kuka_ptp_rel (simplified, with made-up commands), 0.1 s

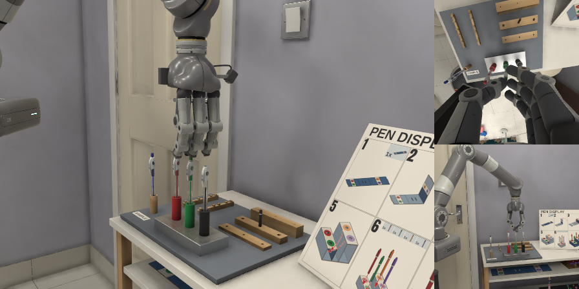R joints 2 32 -21 97 -3 62 19, 601 -172 969, 1 0 -100, 44 -90 1, 0, tips 0 -11 176, 30 8 178, 0 10 178, -30 7 178. Torso joints 751. Base. Camera 648 -931 1118, 1 98 -19, 100 0 3

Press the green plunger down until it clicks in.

PTP_REL {A1 0.03, A2 0.05, A3 0.02, A4 0.08, A5 0.09, A6 -0.17, A7 0.00}
SET_thumb({thumb_x 0.0, thumb_y 1.4, thumb_z -1.9})
SET_index({index_x 0.0, index_y -1.2, index_z -0.9})
SET_middle({middle_x 0.0, middle_y 1.5, middle_z -0.8})
SET_ring({ring_x 0.0, ring_y -1.6, ring_z -0.4})
